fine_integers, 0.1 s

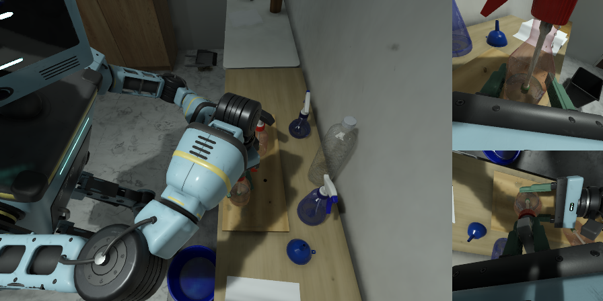R 571 -10 188, 0 1 -100, -46 89 1, 16. L 572 -10 68, 33 -91 -26, -94 -34 0, 63. Base. Camera 572 -330 720, -6 58 -81, 100 3 -5
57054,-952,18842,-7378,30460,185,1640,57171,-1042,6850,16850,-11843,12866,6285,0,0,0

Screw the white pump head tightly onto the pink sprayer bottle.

57126,-753,18467,-7426,30531,85,49,57217,-1034,6850,16885,-11804,12822,5738,-1,10,1
